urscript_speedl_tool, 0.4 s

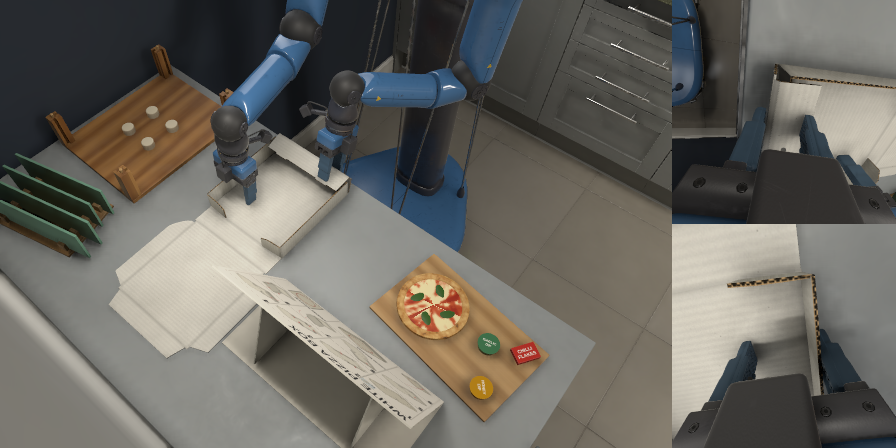R -248 1093 841, -6 100 -3, -78 -3 63, 66. L -26 1055 870, -18 96 -21, -61 -28 -74, 40. Base. Camera 1109, -1 83 56, 100 1 0

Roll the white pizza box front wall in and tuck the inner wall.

speedl(in_tool([0.000, 0.000, 0.000, 0.00, 0.00, 0.00]), a=5) # right
rq_move(76) # right
speedl(in_tool([-0.001, 0.014, 0.032, 0.46, 0.00, 0.00]), a=5) # left
rq_move(153) # left
set_base([0.000, 0.000, 0.000])
